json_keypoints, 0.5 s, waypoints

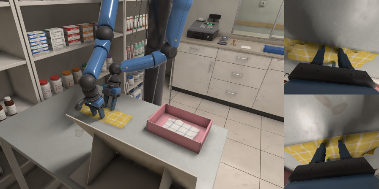R 490 -31 836, -24 -1 -97, 2 -100 0, 42. L 403 -31 837, 34 0 -94, -2 100 0, 43. Base. Camera 1089 553 1439, -76 -41 -50, -49 87 4
{"right": {"points": [518.2, -30.0, 953.0, 489.3, 0.2, 836.3, 490.7, -61.7, 836.4]}, "left": {"points": [362.1, -31.0, 950.1, 402.4, 0.7, 837.1, 403.5, -62.1, 837.3]}, "base": [0.0, 0.0, 0.000]}

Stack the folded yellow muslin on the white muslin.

{"right": {"points": [518.0, -29.3, 949.5, 488.6, -7.1, 833.0, 489.7, -53.5, 833.1]}, "left": {"points": [363.2, -31.1, 947.3, 403.7, -7.1, 834.4, 404.5, -54.2, 834.5]}, "base": [0.0, 0.1, 0.000]}
